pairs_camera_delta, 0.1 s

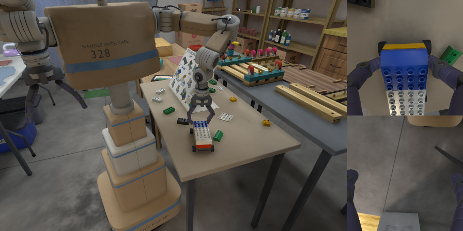R -349 -13 589, 3 84 54, 86 -30 41, 126, tips 0 -74 146, 0 74 147. L 127 29 933, 2 85 53, 100 -3 -1, 56, tips 0 36 145, 0 -37 146. Base. Camera 604, -3 -84 -54

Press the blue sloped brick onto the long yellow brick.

R: position x=-1 y=+0 z=+0 index index_x=+0 index_y=+0 index_z=+0 | L: position x=+0 y=+9 z=+7 rotation rx=+0.1 ry=+0.0 rz=+0.1 grip=-15 thumb thumb_x=+0 thumb_y=-32 thumb_z=-11 index index_x=+0 index_y=+46 index_z=-18 | base forward=+0 left=+0 turn_left=+0.0
